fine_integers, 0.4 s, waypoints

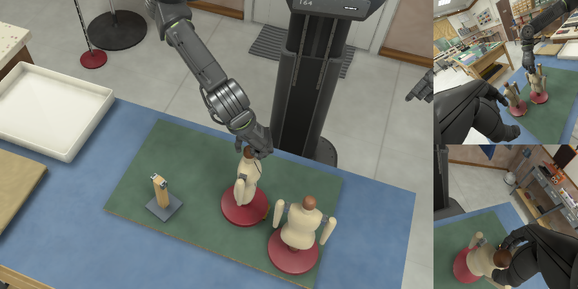R 532 -139 290, 4 -23 -97, -18 96 -23, 36, tips 12 15 104, 20 63 105, 5 63 105, -8 34 55, -18 32 50. L 433 188 464, -18 -26 -95, -82 57 0, 24, tips 12 -14 104, 13 -64 106, 5 -37 62, -8 -34 56, -18 -33 50. Base. Camera 1134 -91 1149, -57 -12 -81, -20 98 0
53163,-13944,28999,-2868,30882,-3613,3556,1236,1511,10416,2021,6309,10529,541,6345,10509,-805,3417,5538,-1785,3241,4980,43283,18839,46419,13166,-25317,2119,2396,1240,-1401,10436,1284,-6445,10562,536,-3670,6229,-819,-3374,5569,-1821,-3320,4999,0,0,0

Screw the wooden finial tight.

53059,-13810,29043,-16800,24809,-2803,3574,1229,1469,10423,2019,6314,10527,538,6351,10506,-806,3418,5542,-1756,3237,4960,43276,18869,46435,13162,-25314,2121,2449,1246,-1410,10437,1286,-6385,10558,537,-3671,6240,-819,-3375,5577,-1810,-3321,5006,3,1,2
